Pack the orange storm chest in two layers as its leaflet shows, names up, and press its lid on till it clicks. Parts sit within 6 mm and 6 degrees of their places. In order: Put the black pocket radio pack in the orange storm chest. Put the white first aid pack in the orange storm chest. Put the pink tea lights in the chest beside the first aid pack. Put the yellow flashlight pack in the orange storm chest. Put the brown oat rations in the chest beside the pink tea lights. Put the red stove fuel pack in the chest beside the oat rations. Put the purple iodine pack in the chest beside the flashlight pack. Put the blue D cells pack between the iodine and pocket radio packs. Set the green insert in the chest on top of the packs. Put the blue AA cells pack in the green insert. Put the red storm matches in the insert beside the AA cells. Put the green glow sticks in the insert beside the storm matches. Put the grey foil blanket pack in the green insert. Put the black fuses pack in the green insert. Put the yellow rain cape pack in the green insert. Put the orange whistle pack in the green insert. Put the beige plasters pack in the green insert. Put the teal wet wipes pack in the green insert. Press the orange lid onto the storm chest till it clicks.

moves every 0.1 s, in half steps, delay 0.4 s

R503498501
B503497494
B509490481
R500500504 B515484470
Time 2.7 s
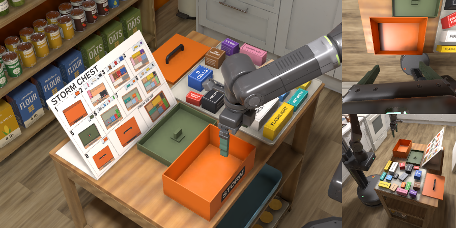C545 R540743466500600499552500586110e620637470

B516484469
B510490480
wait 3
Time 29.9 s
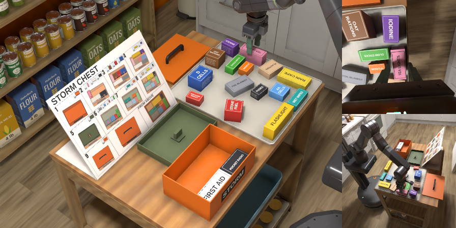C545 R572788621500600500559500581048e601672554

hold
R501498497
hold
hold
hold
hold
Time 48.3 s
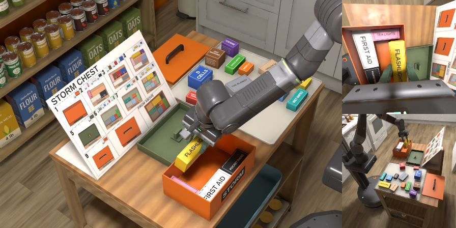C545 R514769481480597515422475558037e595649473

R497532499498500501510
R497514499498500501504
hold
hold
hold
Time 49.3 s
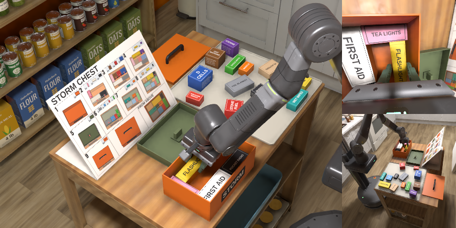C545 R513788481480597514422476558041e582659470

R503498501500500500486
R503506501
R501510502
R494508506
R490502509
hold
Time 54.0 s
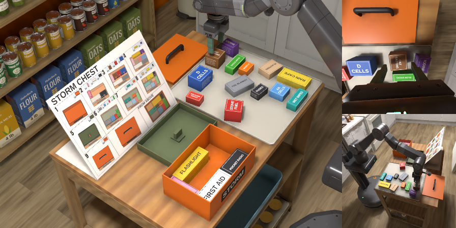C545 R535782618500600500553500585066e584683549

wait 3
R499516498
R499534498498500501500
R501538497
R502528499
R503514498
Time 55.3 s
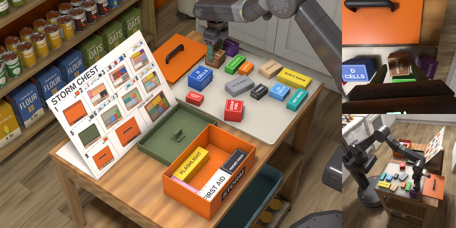C545 R535790618500600500553500585066e583686551

hold
hold
hold
hold
hold
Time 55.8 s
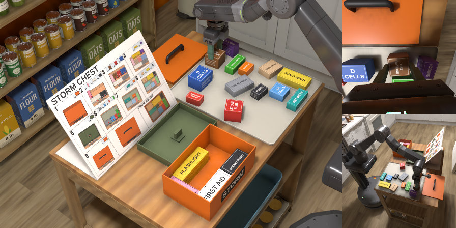C545 R535790618500600500553500585058e583687551

R502472499
R502444499
R501412497
R500400490
R496402466
R492418438500502500500
R489442413
R489462401
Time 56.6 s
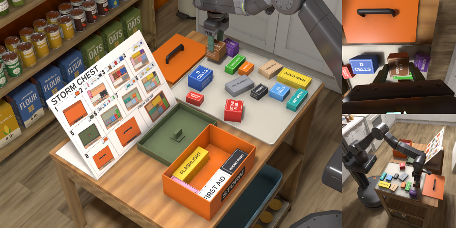C545 R535777617500600500553500585058e585682549

R487480395500502500500
R488490392
R488496392
R488496392
R488498392500502500500
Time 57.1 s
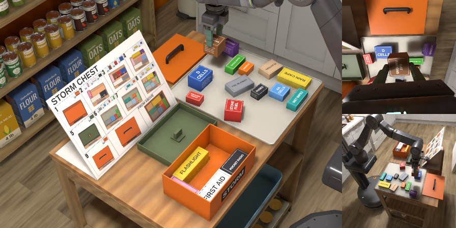C545 R533761598500600500554500584058e589666535

R488498392
R488498392
R488496392
R488498392498502501500
R489498394
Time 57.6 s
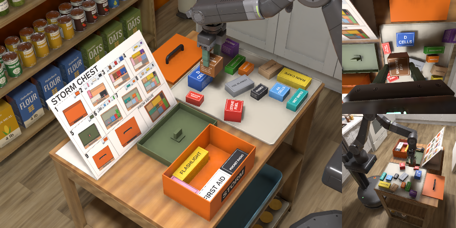C545 R529760569500600500555500583058e591656519

R489498394
R488496392500502500500
R488498392
R489498394
R489498394
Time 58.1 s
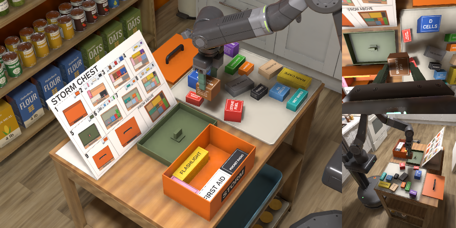C545 R525760540500600500556500583058e593651505

R487496395498502501500
R489498394
R489498394
R489498394498502501500
R489496394
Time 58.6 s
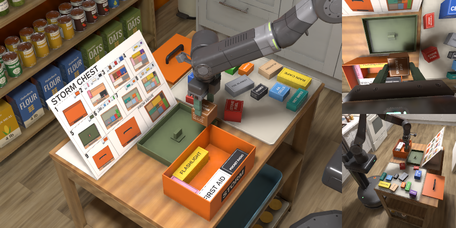C545 R521760512500600500557500582058e594648492

R490498396
R489500401
R492506424
R496510452
R500506478498502501500
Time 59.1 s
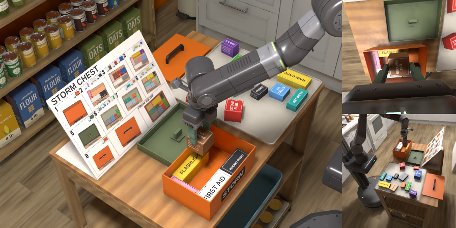C545 R517760483500600500558500581058e594649479

hold
hold
R503498501
hold
hold
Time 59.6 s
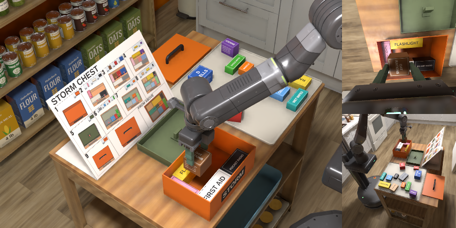C545 R515762468500600500559501581058e592651472

hold
R504498502
hold
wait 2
R503518501
R502542499499500498500
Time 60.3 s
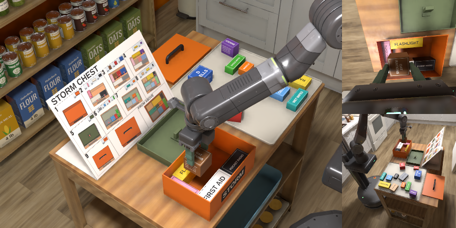C545 R516762468500600499559501581058e593651472

R502560499
R503566501
R504560502
R503550501
R502542499
R502536499
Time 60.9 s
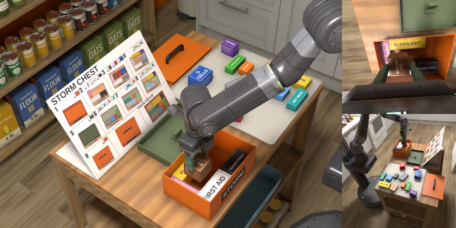C545 R516770468501600499559500581058e588654471

R502530499
R501522497500500500510
R501512497500500500503
hold
hold
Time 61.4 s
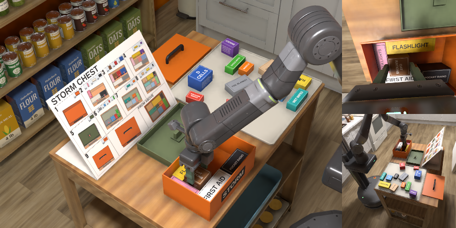C545 R515784468500600499559500581058e581660469

hold
hold
hold
hold
R503472501
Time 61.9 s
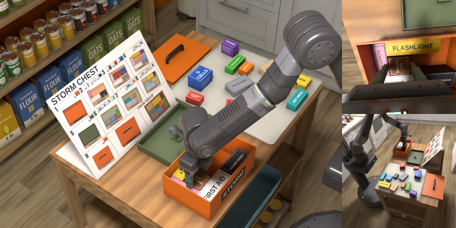C545 R515788468501600499559500581061e579662468

R503446501500500500506
R504426502
R506422508500498500500
R515432533500494500500
R527452561500490500500
R536474582500488500500
R540488591500486500500
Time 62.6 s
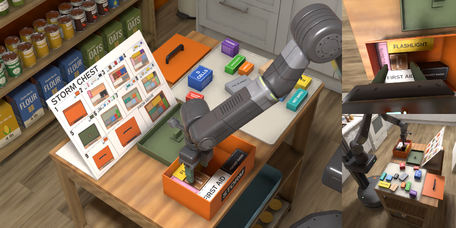C545 R515778468501600499559500581061e584657469

R542496597502486499500
R543498599503484501500
R543500596501484502500
R543498596500486500500
R543498596502486499500
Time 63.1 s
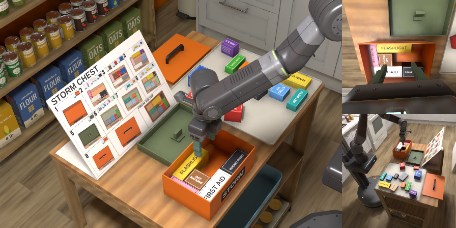C545 R522767484500600499551501586067e593649478

R542500597502484499500
R542500597502484499500
R543504596500486500500
R542512595501486502500
R541522593503486501500
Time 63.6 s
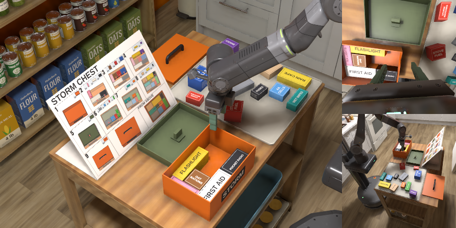C545 R533767510500600499539501592067e598646490

R537540584502486499500
R531554568502488499500
R519554543
R510542518
R504522502
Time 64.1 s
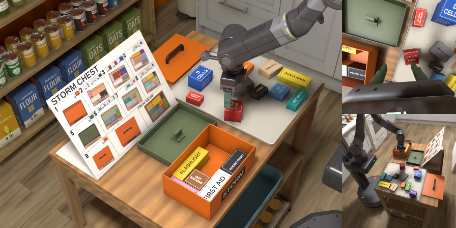C545 R544770536500600500526501597067e600646502

R502508499500498500500
hold
hold
R502514499
R502530496
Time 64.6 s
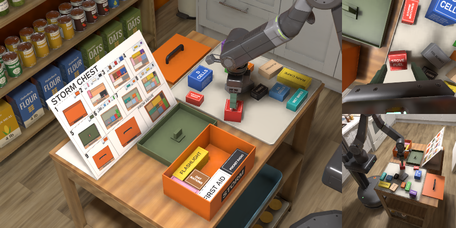C545 R548782546500600500520500598067e594651510

R502536496
R502528496
R503514498
R502504499
hold
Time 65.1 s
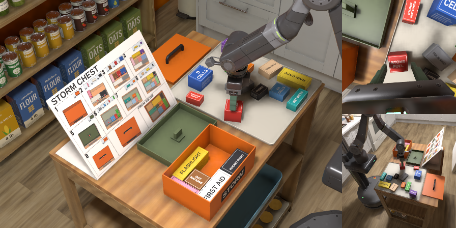C545 R548786546500600500520500598067e592653510

R503500501501500502484
hold
hold
hold
hold
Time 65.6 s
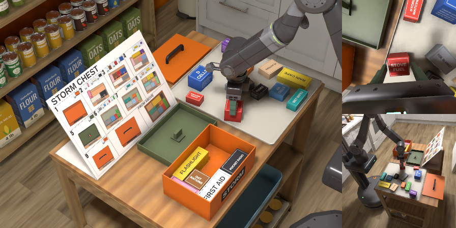C545 R548790545500600500520500598067e589655511

R502500499
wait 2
R502472499
R502444499
R502414499500502500500
R500402493
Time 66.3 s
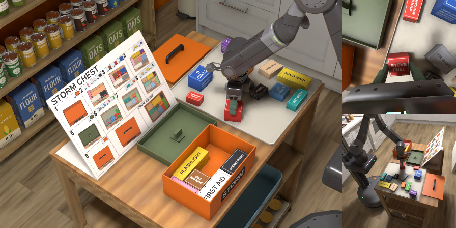C545 R548790545500600501520500598058e589655511

R490404471500506500500
R481420443500510500500
R473442421500514500500
R469464408500518500500
R467482401498520501500
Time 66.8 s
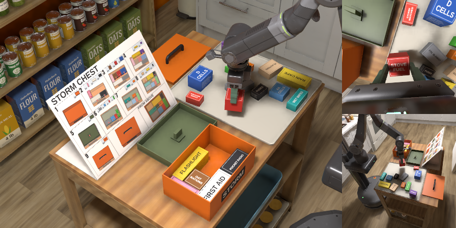C545 R548774545500600500520500598058e599647507

R463490399498520501500
R465496398498518501500
R466498400500518500500
R466498400500520500500
R466500400498520501500
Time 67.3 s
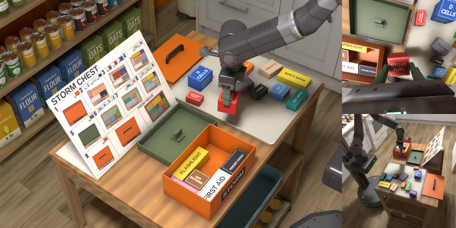C545 R540760524500600501534499594058e606642495

R466500400498518501500
R468502406498518501500
R475506427499514503500
R486510454499508503500
R495508479498504501500
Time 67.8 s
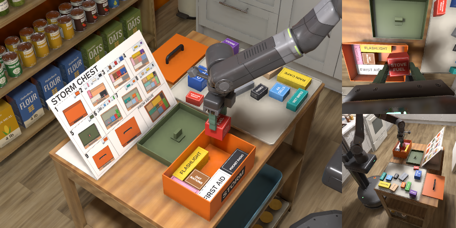C545 R531760497500600501550499587058e602644484

hold
hold
hold
R501518502
R501542502
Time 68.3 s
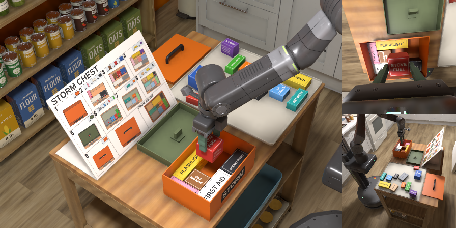C545 R525762480500600501559500581058e598646477

R501560502502500499500
R503566501
R503560501
R503550501
R503542501
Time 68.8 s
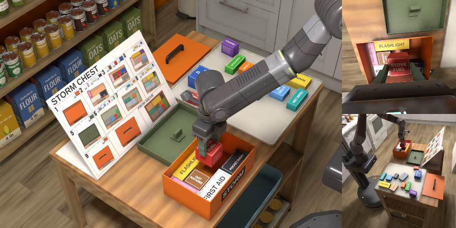C545 R524768480500600501559500581058e595648476

R502538499
R501530497
R501522497498500501510
R501510497498500501503
hold
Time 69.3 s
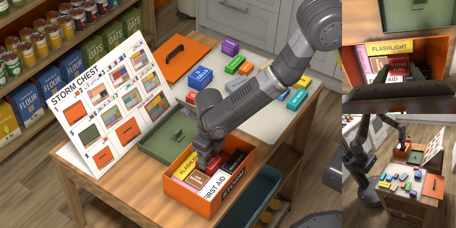C545 R524783480500600501559499581058e586655475

hold
R503498501
hold
hold
hold
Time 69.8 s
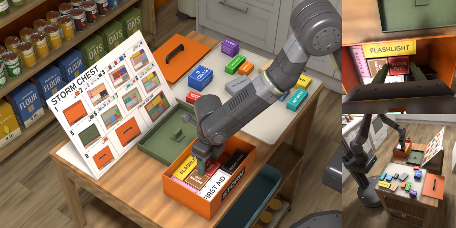C545 R524788480500600501559500581061e583657474

hold
R503470501
R503440501500500500486
R503420505
R506422515
R510438547
R516458581
R519478603500502500500
R521492609
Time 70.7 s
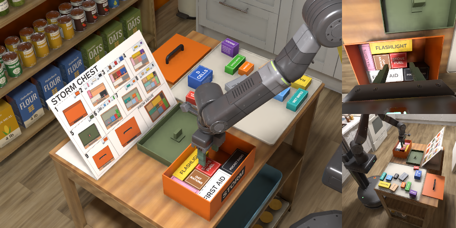C545 R524775480500600501559500581048e589652475

R520498612502502499500
R523498612502502499500
R523498612
R522498611500502500500
R522498611500504500500
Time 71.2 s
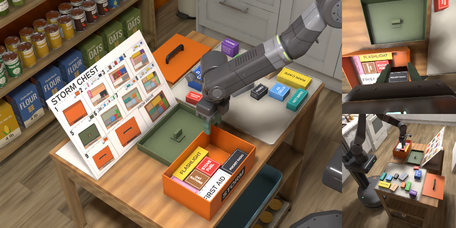C545 R528767504500600500560500580047e596647486

R520498612
R520498612
R522500611502502499500
R522498611
R522498611503502501500
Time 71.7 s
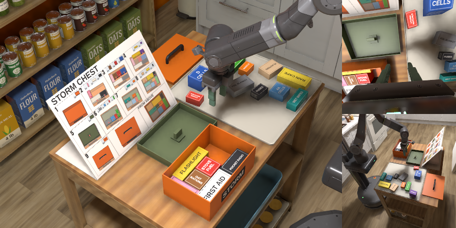C545 R533767534500600500562500579047e596648499

R522498611501502502500
R522498611500502500500
R520500612
R519500610502504499500
R521498609
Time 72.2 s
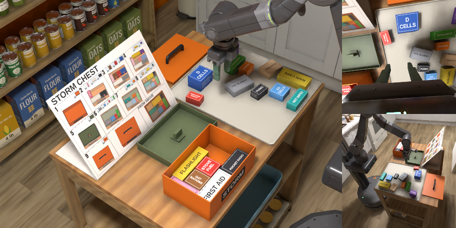C545 R538767564500600500563500578047e595652514

R521498609
R521500609501502502500
R521502609
R521508609500502500500
R520518607502502499500
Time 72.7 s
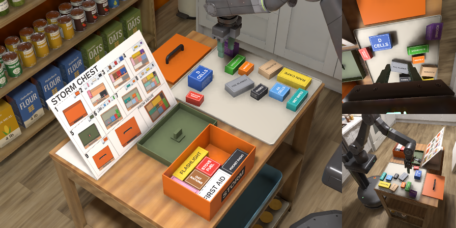C545 R543767594500600500565500576047e594660531

R518538599502502499500
R517552583
R510556551501502502500
R505548521
R502526503
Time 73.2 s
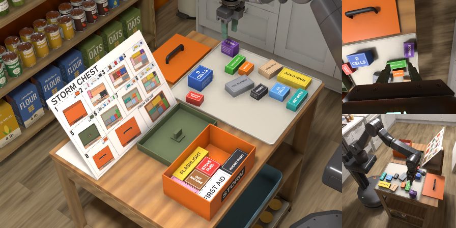C545 R549770623500600500566500575047e593673549

hold
hold
hold
hold
hold
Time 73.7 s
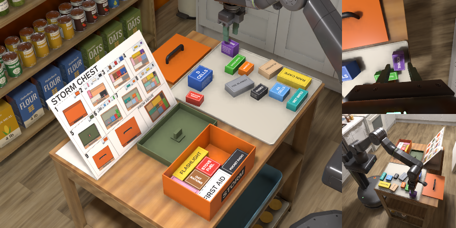C545 R550782633500600500566500575047e591685558

R498498497
hold
R499498496
hold
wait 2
R502516499
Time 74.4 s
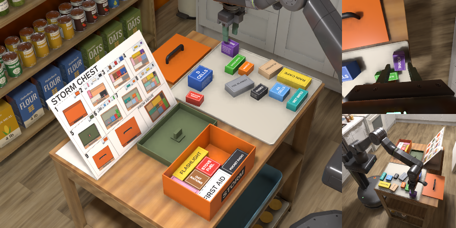C545 R550782633500600500566500575047e591685558

R503534498
R502538499
R502528499
R501514497
hold
hold
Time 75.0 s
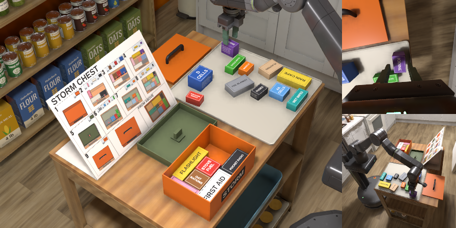C545 R550787633500600500566500575047e591687559

R501498497500500500484
R502500499
hold
hold
hold
hold
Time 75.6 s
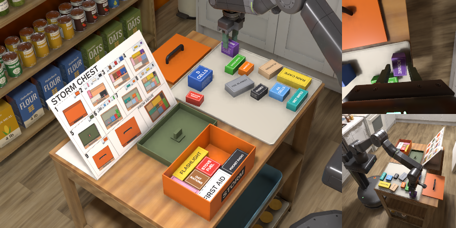C545 R550790633500600500566500575047e590689560

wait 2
R501470497
R501438497
R500408493
R498398487499504498500
R495402460498512501500
R490420432497520502500
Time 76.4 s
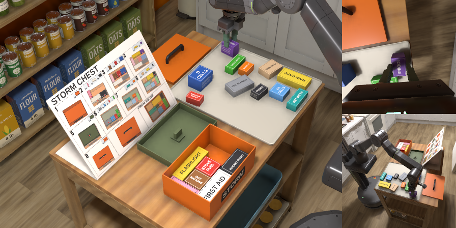C545 R550788633500600500566500575037e590688559

R488442407497528502500
R483466393498532504500
R484484387496534505500
R483492386496536505500
R482496387496536505500
